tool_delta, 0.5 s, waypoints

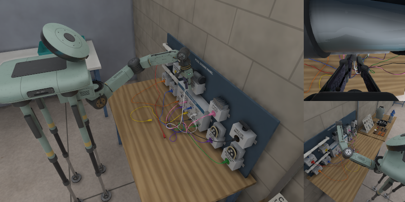R 256 773 1102, 24 97 -7, 35 -16 -92, 12. Base. Camera 1072, 0 63 77, 100 0 0

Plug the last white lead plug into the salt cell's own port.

R498500501500501500518
